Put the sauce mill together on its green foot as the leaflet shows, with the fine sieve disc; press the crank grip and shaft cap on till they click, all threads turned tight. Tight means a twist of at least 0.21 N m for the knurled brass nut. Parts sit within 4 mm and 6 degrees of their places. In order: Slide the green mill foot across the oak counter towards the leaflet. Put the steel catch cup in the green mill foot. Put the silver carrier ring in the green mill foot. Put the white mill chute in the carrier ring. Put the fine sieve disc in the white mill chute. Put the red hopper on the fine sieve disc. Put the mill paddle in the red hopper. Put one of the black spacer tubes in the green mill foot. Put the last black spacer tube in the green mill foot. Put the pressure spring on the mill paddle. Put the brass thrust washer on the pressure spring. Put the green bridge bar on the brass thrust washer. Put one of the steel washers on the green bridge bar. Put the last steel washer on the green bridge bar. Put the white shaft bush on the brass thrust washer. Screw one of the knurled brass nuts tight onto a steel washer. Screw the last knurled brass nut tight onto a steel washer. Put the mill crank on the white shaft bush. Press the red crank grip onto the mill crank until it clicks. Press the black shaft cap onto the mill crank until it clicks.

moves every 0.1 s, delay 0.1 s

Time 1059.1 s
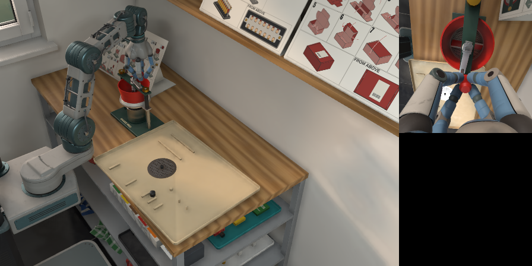C539 R440744653501600499600499502017t500483657i517500657m500518658r481500658e401691594

R497505497503500501500m499491496r509500496e511506492
R495504496503500501500m499491496e510509496
R494505497502500501500m499490496
R496508499i493500497m499490496
R498507501t500505498m499490496
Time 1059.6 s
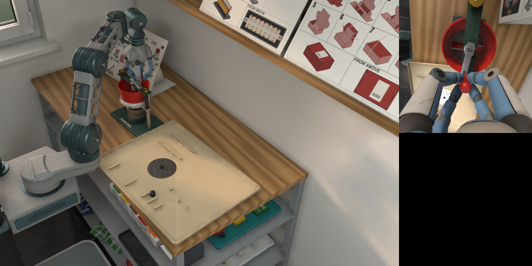C539 R439746652499600504600501503017t500483657i517500657m500518658r481500658e407694590

R499505501m498490495
R499503500i493500496m498490495
Rm498490495
Rm498490495
Rm498490496
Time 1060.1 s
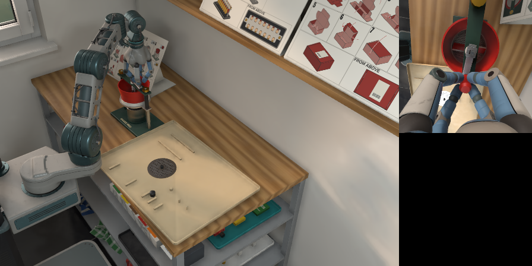C539 R438749652499600504600501503017t500483657i517500657m500518658r481500658e407696590

Ri493500497m498491496
R500503500m498491496
R500506500m498490495
R500507500m498490495
R500506500500500501500m498490495
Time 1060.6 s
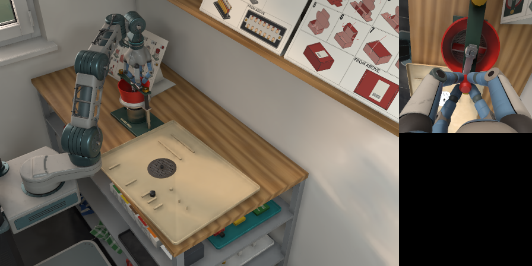C539 R438750652499600504600501503017t500483657i518500657m500518658r481500658e408697591

R500504500m498490496
Rm498490496
Rm498490496
Rm498490495
Rm498490495
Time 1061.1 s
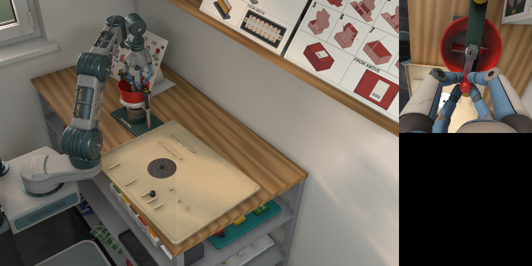C539 R438752652498600504600502503017t500483657i518500657m500518658r481500658e409699591

Rt500506497m498490494r510500495
R500501500t500510495i485500493m498483491r516500492
R500502500t500515492i479500488m498476486r523500487
R500504500i479500488m498476486
R500504500m498476486
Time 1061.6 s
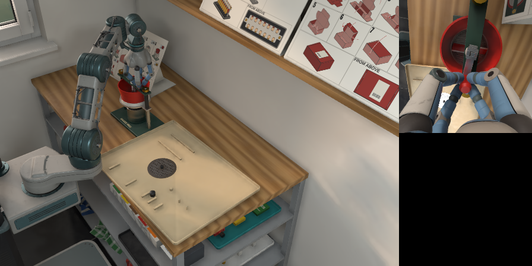C539 R438752652498600504600502503016t500483657i517500657m500518657r482500657e409700591

R500505501i479500488m498476486r524500486
R500507501t500517491i476500485m498473483r527500484
R500509501t500519490i473500483m498470481r530500481
R500512501t500520488i471500481m498468479r531500479
Rr531500480
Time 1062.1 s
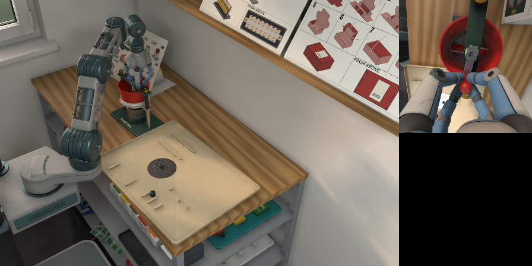C539 R438753652498600505600502503015t500484657i516500656m500517657r483500657e409701591

R500511501t500520488
hold
hold
R501506501
R501502501
R501501501
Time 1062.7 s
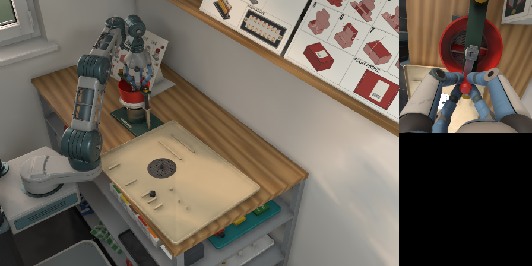C539 R438753652498600504600502503015t500484656i516500656m500517657r483500657e409701591

R500499500
R500497500
R500495500t500518490i474500483m500472482r528500482
Rt500514493i479500488m500477487r523500487
R500498499
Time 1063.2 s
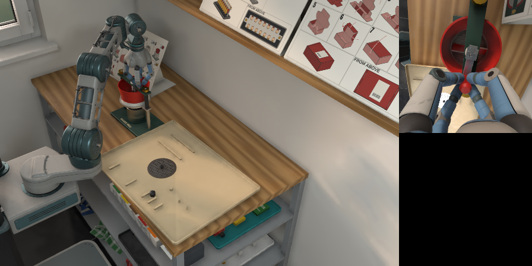C539 R438752652498600504600502503015t500484656i516500656m500518657r483500657e409699591

hold
hold
hold
R500502500
R500504501
R500505501
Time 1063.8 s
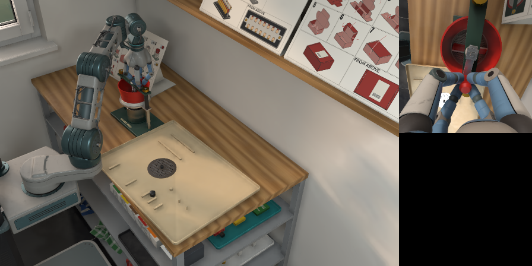C539 R438752652498600504600502503015t500483657i517500656m500518657r482500657e409699591

R500505500
R500504500
R500507500t500517491i476500486m500474485r526500485
R500510501t500519489i473500483m500471482r529500482
R500513501t500521488i471500481m500469480r531500480
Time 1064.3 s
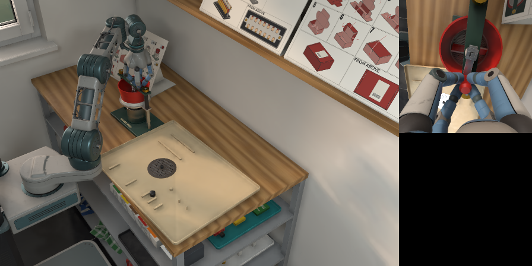C539 R438753652498600504600502503015t500484656i516500656m500518657r482500657e409701591

R500513501
R500513501t500520489
hold
hold
R501507501
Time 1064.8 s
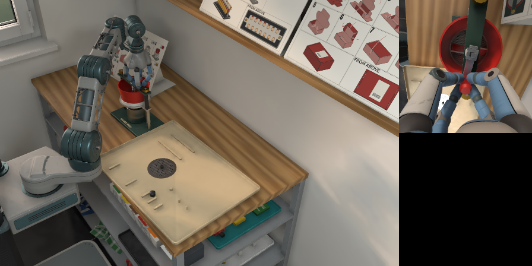C539 R438753652498600505600501503014t500484656i516500656m500517657r483500657e409702591

R501502501
R501500500
R500499500
R500497500
R500495500t500515492i478500487m500475486r524500486
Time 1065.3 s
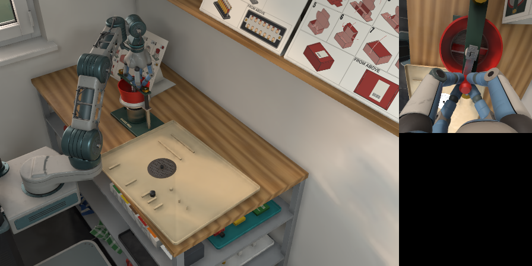C539 R438753652498600504600502503015t500484656i516500656m500517657r483500657e409700591

Rt500514493i479500488m500477487r522500487
hold
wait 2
R500501500t500511495i484500492m500482491r517500491
R500503500t500504498i494500497m500494497r506500497
R500503500t500499500i501500500m500501500r499500500
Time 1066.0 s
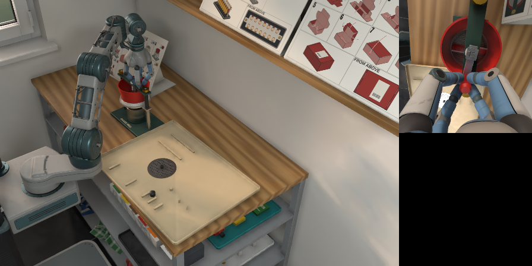C539 R438752652498600504600502503015t500483657i517500657m500518657r482500657e409699591

Rt500497500i503500500m500503500r497500500
hold
hold
R507500506498500499500
R512501512497500498500t500499500i501500500m500501500
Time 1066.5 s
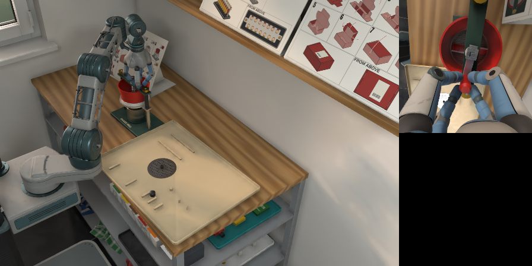C539 R438753652498600504600502503022t500480657i520500657m500521657r479500657e409700592

R512502518
R511500520499500499500
R510499521
R506500523
R502500523e490502523
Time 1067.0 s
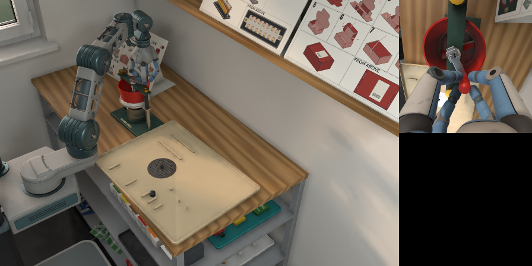C539 R444753661499600500600501503024t500479657i521500657m500522657r479500657e407697602

R498499522e491504521
R493499522e495507518
R492500520
R492499516
R491499512
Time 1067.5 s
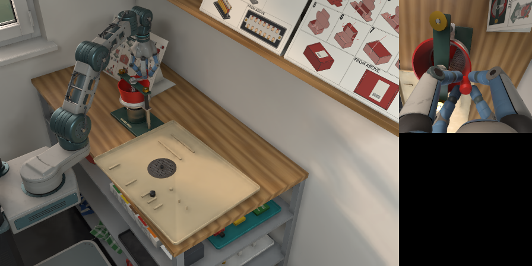C539 R442753673500600500600500503024t500479657i521500657m500522658r479500657e404700613

R494500507
hold
R502500499
R503499498
R504500497
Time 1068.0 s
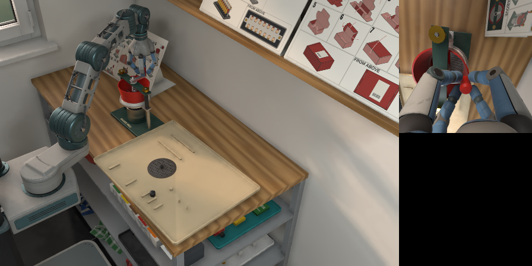C539 R439753676500600500600500503024t500479657i521500657m500522658r479500657e403702615

R504500496
R503500496
R502500497t500499500i501500500
R501500498
hold
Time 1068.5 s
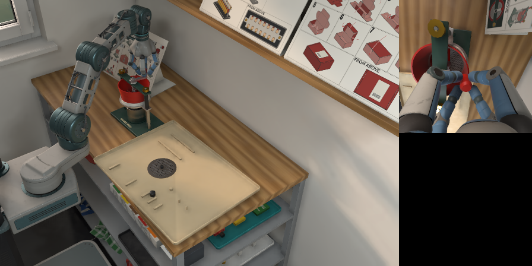C539 R441753675500600500600500503024t500479657i521500657m500522658r479500657e404701614

hold
hold
Rt500493500i506500500m500507500r493500500
R499500501i507500500
hold
hold
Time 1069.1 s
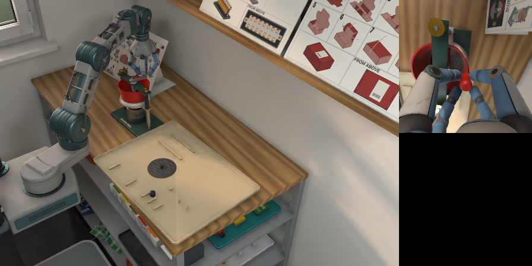C539 R441753674500600500600500503034t500474657i525500657m500526658r475500657e404701614

hold
hold
hold
R500494500
R500488500
R500486500
